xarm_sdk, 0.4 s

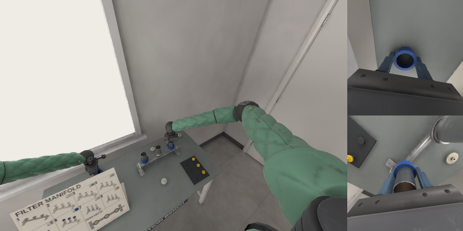R 792 -180 914, 0 0 -100, 32 95 0, 55. L 757 416 818, 0 0 -100, -98 -20 0, 55. Base. Camera 153 -22 1710, 78 -22 -59, -27 -96 0
right.set_servo_cartesian([791.9, -179.6, 914.3, -179.7, -0.1, 161.1])
right.set_gripper_position(428)
left.set_servo_cartesian([757.0, 415.8, 818.4, 180.0, -0.2, -78.4])
left.set_gripper_position(423)
base.move(0.0, 0.0, 0.0)

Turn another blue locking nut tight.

right.set_servo_cartesian([791.3, -179.2, 914.2, -179.9, -0.1, 149.6])
right.set_gripper_position(347)
left.set_servo_cartesian([757.0, 415.8, 818.4, 180.0, -0.2, -78.5])
left.set_gripper_position(348)
